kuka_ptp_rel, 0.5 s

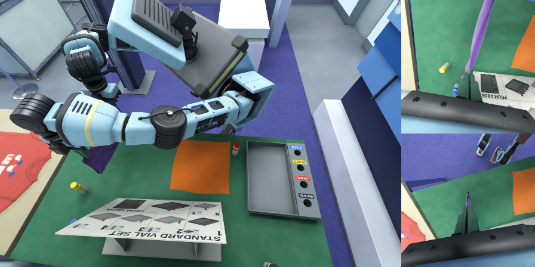R joints 144 20 -85 92 111 -102 32, 480 -57 227, 0 -1 -100, -68 74 0, 2. L joints 141 4 -87 43 -80 106 -97, 634 74 236, 1 0 -100, -67 74 -1, 2. Torso joints 330. Base. Camera 488 545 760, -31 -46 -83, -78 62 -4

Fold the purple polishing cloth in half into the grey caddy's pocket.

R: PTP_REL {A1 0.04, A2 -0.09, A3 0.03, A4 0.04, A5 0.02, A6 -0.02, A7 0.14}
R: GRIP(4.2)
L: PTP_REL {A1 0.02, A2 0.28, A3 0.06, A4 0.48, A5 0.05, A6 -0.02, A7 0.21}
L: GRIP(0.0)
SET_base({forward -16.4, left 16.2, turn_left 0.73})
